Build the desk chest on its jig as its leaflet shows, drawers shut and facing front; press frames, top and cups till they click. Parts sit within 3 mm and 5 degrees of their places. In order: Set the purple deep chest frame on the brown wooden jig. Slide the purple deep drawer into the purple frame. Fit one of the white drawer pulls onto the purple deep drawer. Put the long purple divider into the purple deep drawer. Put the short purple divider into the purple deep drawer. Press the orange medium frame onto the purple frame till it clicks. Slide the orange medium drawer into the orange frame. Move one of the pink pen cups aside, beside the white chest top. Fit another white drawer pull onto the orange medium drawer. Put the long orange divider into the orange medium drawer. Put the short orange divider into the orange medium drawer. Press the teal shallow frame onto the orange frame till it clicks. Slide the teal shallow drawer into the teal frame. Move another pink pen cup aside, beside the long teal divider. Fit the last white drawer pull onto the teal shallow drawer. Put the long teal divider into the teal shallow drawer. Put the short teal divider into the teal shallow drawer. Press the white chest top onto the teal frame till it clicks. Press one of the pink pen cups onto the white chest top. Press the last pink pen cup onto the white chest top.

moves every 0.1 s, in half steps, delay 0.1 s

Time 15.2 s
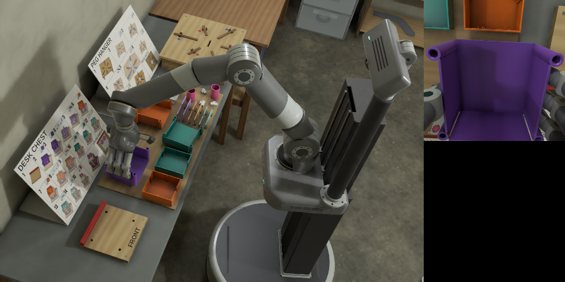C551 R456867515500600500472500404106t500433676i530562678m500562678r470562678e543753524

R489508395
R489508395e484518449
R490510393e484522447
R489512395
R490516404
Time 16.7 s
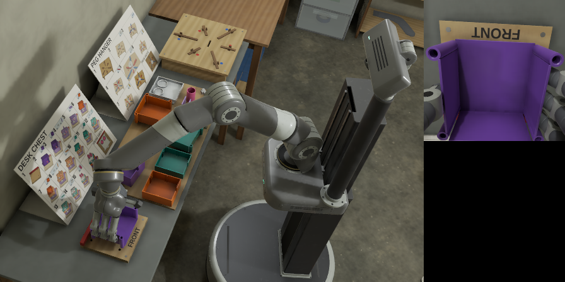C551 R451882468500600500472500404106t500433676i530562678m500562678r470562678e533768503

R499502502
R497504503
R493508502
R493508502
R495508502
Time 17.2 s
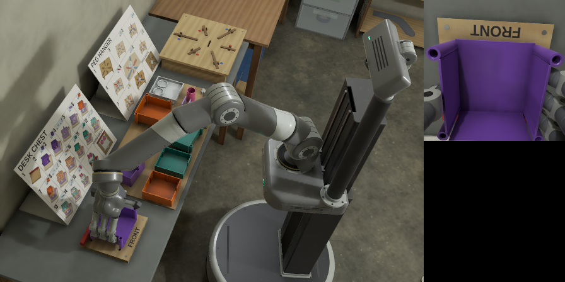C551 R450884468500600500472500404106t500433676i530562678m500562678r470562678e531770503

R496508500
R496510500
R496510500502500501500
R497508503
R497508501
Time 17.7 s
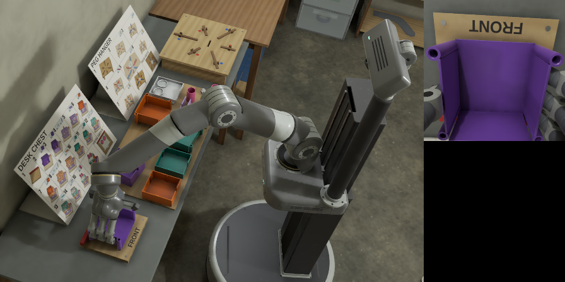C551 R449887468500600501472501404106t500433676i530562678m500562678r470562678e530772502

R500508500
R500508500
R500506500
R500506500
R500506500
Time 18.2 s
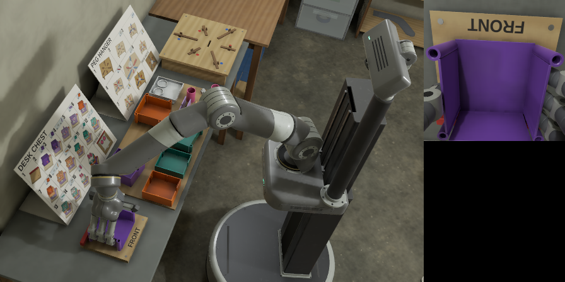C551 R449889468500600501472500404106t500433676i530562678m500562678r470562678e529773502

hold
hold
Rt500524500i500486500m500486500r500486500
Rt500502500i500499500m500499500r500499500
Rt500499500i500501500m500501500r500501500
Rt500498500i500503500m500503500r500503500
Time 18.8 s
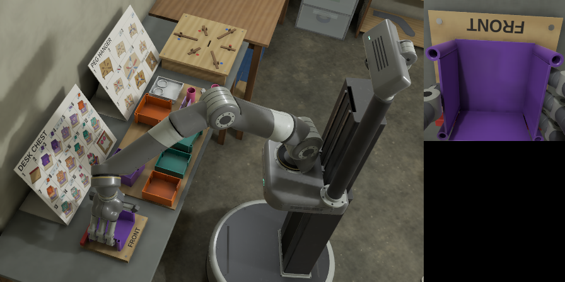C551 R449889468500600500472500404110t500431675i530564678m500564678r470564678e529773502

Rt500497500i500503500m500503500r500503500
Rt500494500i500507500m500507500r500507500
Rt500493500i500507500m500507500r500507500
Rt500496500
Rt500499500
Rt500501500
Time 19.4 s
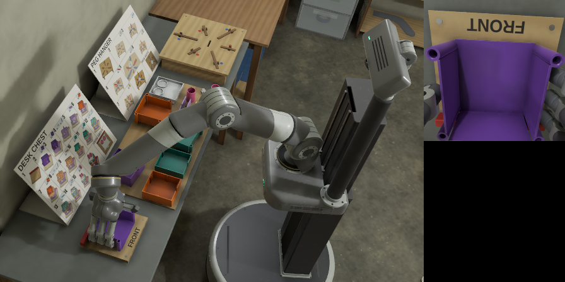C551 R449890468500600501472500404124t500425676i530572678m500572678r470572678e529773502

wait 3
R502498501
R502496501
R500494500
R500484500
R500466500
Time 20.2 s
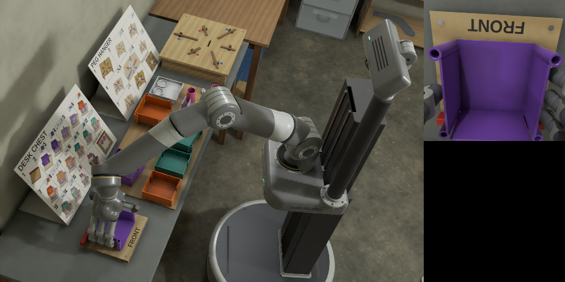C551 R449888468500600501472500404124t500425676i530572678m500572678r470572678e530772502

R500454500
R500458500
R500472500
hold
hold
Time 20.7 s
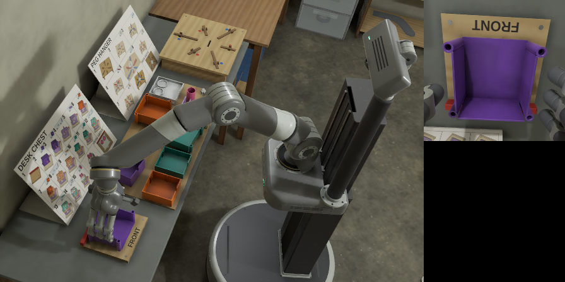C551 R449879468500600500472500404124t500425676i530572678m500572678r470572678e532769503

hold
hold
R502494501t500508500i500492500m500492500r500493500
R500490500t500513500i500488500m500488500r500488500
R499484502500498500500i500488500m500488500r500488500
R500480504t500508500i500488500m500488500r500488500
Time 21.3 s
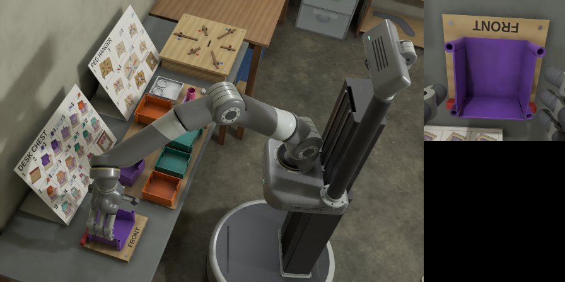C551 R449878468500600501472500404107t500434676i530563678m500563678r470564678e533768503

R503476510500494500500i500488500m500488500r500488500
R505474515500490500500t500505500i500488500m500488500r500488500
R505476519498488499500t500507500i500488500m500488500r500488500
R507480526498484499500t500509500i500488500m500488500r500488500
R507482533500478500500t500510500i500488500m500488500r500488500
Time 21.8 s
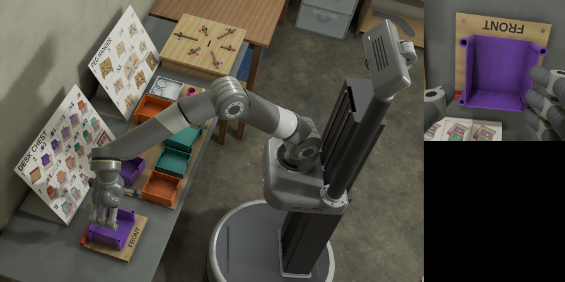C551 R450871472500600500481500402081t500442676i530546678m500546678r470546678e535763507

R510486536500474500500t500511500i500488500m500488500r500488500
R512490541501472498500t500512500i500488500m500488500r500488500
R512492546501470498500t500512500i500488500m500488500r500488500
R512496547500468500500t500512500i500488500m500488500r500488500
R513498548500468500500t500512500i500495500m500495500r500495500
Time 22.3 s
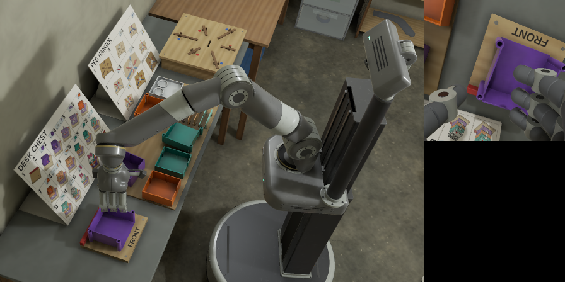C551 R453868483500600500508500400047t500457676i530528678m500528678r470528678e539758515

R513502548500468500500t500512500i500495500m500495500r500495500
R512502547500468500500t500512500r500497500
R513504548500468500500i500499500m500499500r500499500
R513504548500468500500t500508498i500494499m500494499r500494499
R513504548501468498500t500503500i500499500m500499500r500499500
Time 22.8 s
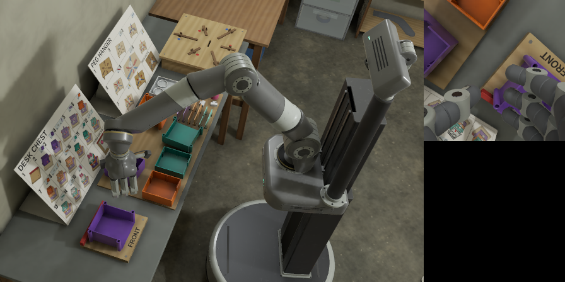C551 R457869497500600499539500408025t500473676i530522678m500522678r470522678e542755523

R513504548501468498500t500507498i500496499m500496499r500496499
R512506547500468500500t500518494i500492497m500492497r500491497
R513506548500468500500t500501500i500500499m500500499r500499500
R512504547500468500500t500496502i500504501m500504501r500504501
R512506547500468500500
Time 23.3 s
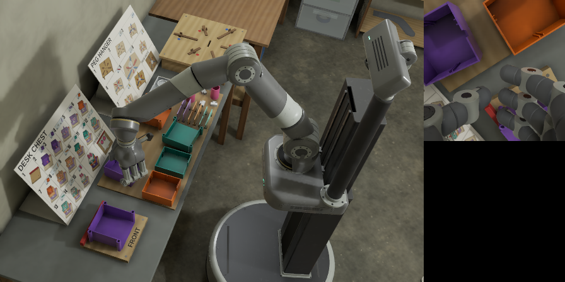C551 R460870510500600500566500425010t500483673i530516676m500516676r470515677e545753531

R513508548500468500500t500496502
R512510546500468500500
R509510542500472500500
R509510538501476498500
R509512531500478500500
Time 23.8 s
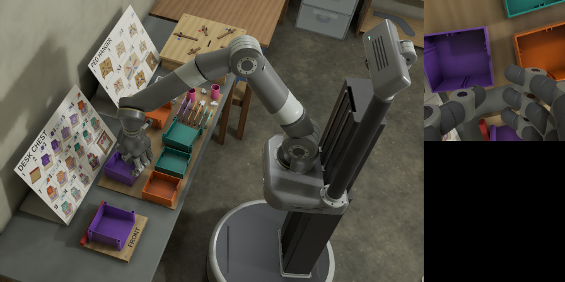C551 R463873523500600499585500447020t500477676i530520678m500520678r470520678e546752538

R507514526500482500500
R505516519500488500500
R503518510500494500500
R503518503
R501520503
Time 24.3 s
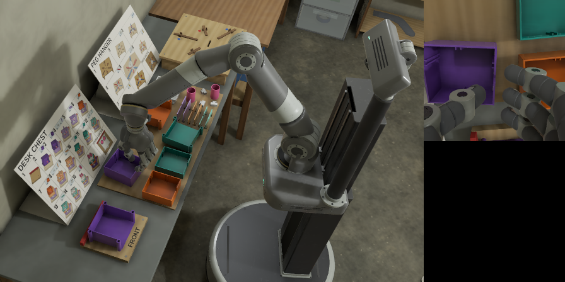C551 R465877528500600499591500458020t500477676i530520678m500520678r470520678e546753541

R500522500
R500520500500498500500
R500516500
R500512500
hold
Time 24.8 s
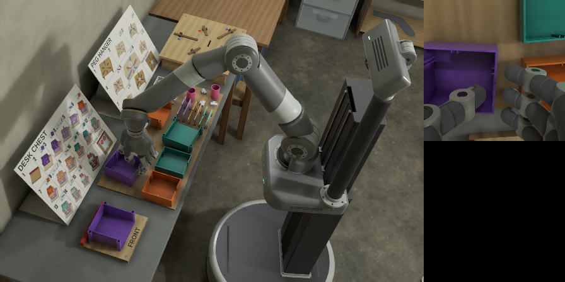C551 R465882528500600499591499459020t500477676i530520678m500520678r470520678e543755542

hold
hold
R500510500502500501500
R501522498
R501532498
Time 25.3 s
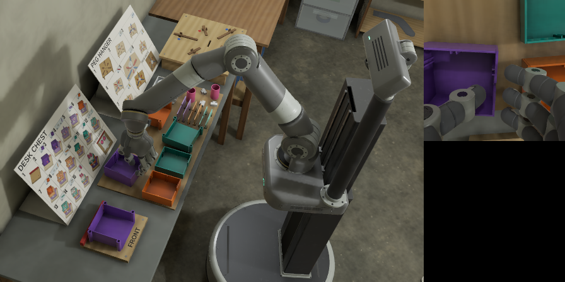C551 R465884528500600500591500459020t500477676i530520678m500520678r470520678e542756541

R502536501
R502530501
R500518500
R500508500
hold
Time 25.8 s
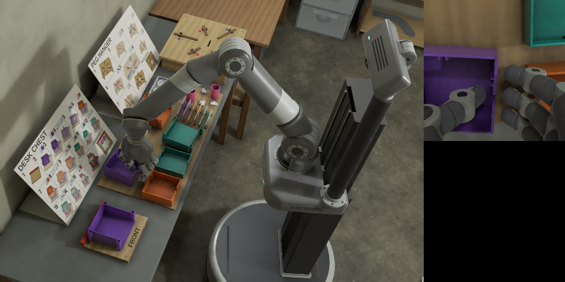C551 R465892528500600500591500459020t500477676i530520678m500520678r470520678e539759542

hold
hold
Rt500505500i500496500m500496500r500496500
hold
Rt500505500i500496500m500495500r500495500
Rt500505500i500496500m500495500r500495500
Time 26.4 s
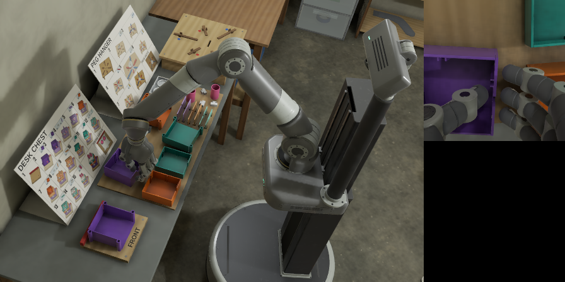C551 R465892528500600500591500459012t500481676i530517678m500517678r470517678e539759542

Rt500505500i500496500m500496500r500495500
Rt500505500i500496500m500495500r500495500
Rt500505500i500495500m500495500r500495500
Rt500505500i500495500m500495500r500495500
Rt500504500i500495500m500495500r500499500
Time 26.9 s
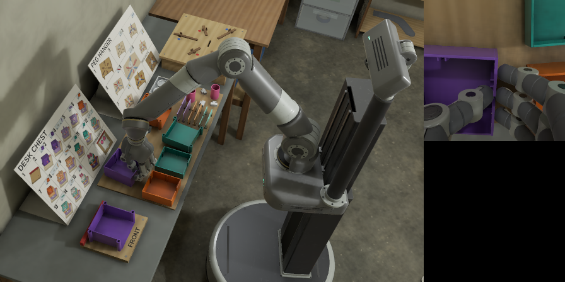C551 R465892528500600500591500459000t500487676i530511678m500510678r470510678e539759542

Rt500506498i500498499m500497499r500497499
Rt500519490i500491496m500490495r500490495
Rt500531481i500485492m500484492r500483492
Rt500533478i500482491m500482490r500481490
R500492500t500533479m500481491r500481491
R500480500t500532480
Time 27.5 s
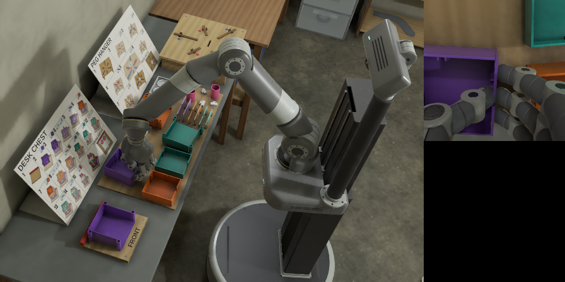C551 R465891528500600500591500459000t500490675i530509677m500509677r470509677e539759542

R500464494
R500448483
R499440463501498503500
R500440440501496503500
R500446418502496501500
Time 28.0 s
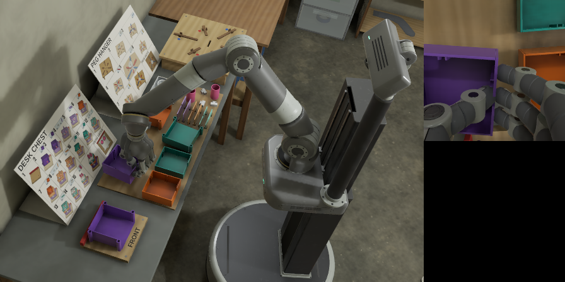C551 R465878520499600500592501460000t500490675i530509677m500509678r470509677e545753538

R500454408502494501500
R500464406501494503500e507490454
R498468405501494503500
R498472400501494503500
R500476401501494503500
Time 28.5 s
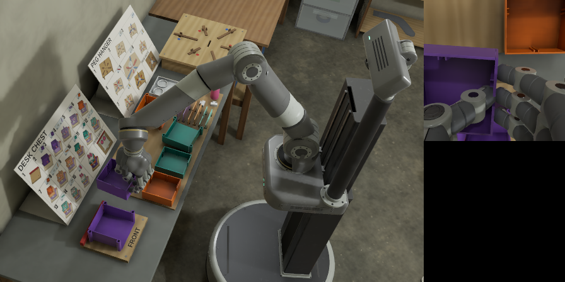C551 R465867493497600502594504466000t500490675i530509677m500509678r470509677e547751526

R500478401501494503500
R500478401500494504500
R499486409499494504500
R500496423499494502500
R499510448
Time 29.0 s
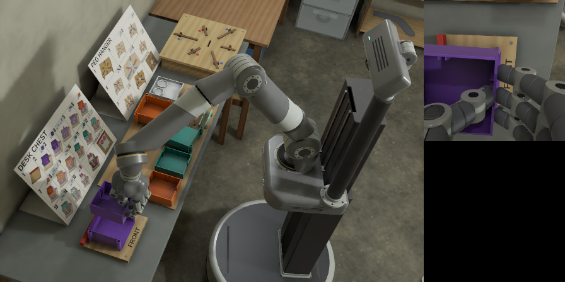C551 R464863468495600502596506471000t500490675i530509677m500509678r470509677e544754515

R499524474499498502500
R501532492
R500534500
R500526500
hold
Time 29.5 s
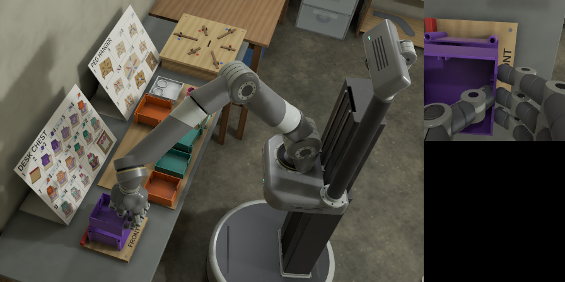C551 R464871464494600502596506472000t500490675i530509677m500509678r470509677e541757513

hold
hold
hold
R496506500501500498500
R493512502500498494500
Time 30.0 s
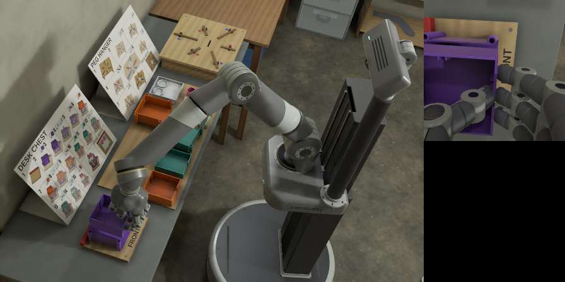C551 R464872464495600502596506472000t500490675i530509677m500509678r470509677e540757513

R495518502
R497522501
R502526501
R500530500500500500500
R500536500
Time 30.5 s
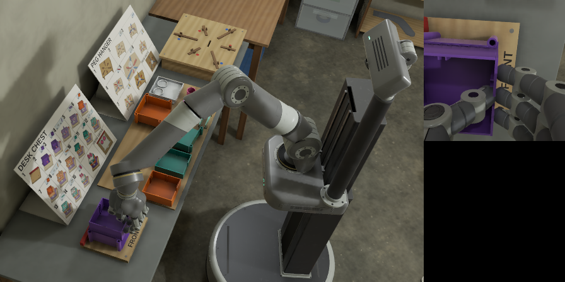C551 R463879464497600502596503473000t500490675i530509677m500509678r470509677e536761513

R500538500
R500538500
R499536502
R497524503i500481491m500481491
R495512502
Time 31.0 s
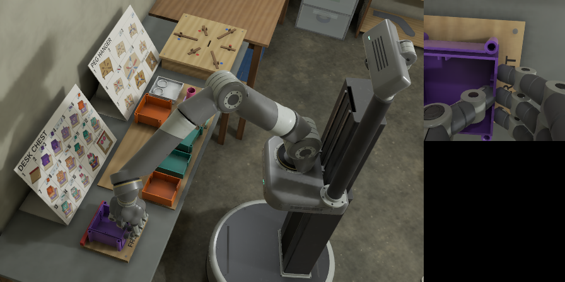C551 R463889465498600502596503473000t500490675i530509677m500509678r470509677e532765512

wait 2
Rt500524486i500486493m500485493r500486494
Rt500509496i500495498m500495498r500495498
R499496502t500499500i500501500m500501500r500501500
R499490502t500498500i500502500m500502500r500502500
R500472500t500497500i500503500m500503500r500503500
